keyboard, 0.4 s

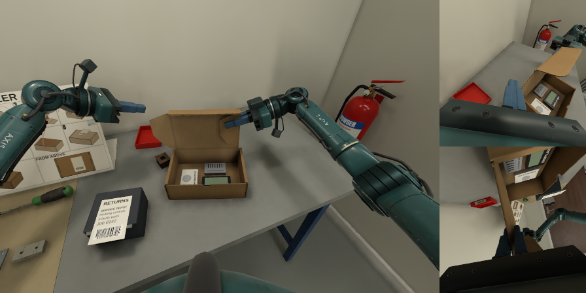R 28 325 486, -94 33 -7, 6 -3 -100, 8. L -233 272 484, 66 46 60, 64 8 -76, 0. Base. Head -4 41. Camera 1354, 0 66 76, 100 0 0

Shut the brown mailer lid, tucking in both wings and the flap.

R> x8 L> d14 f61 s9 i1 q5 l6
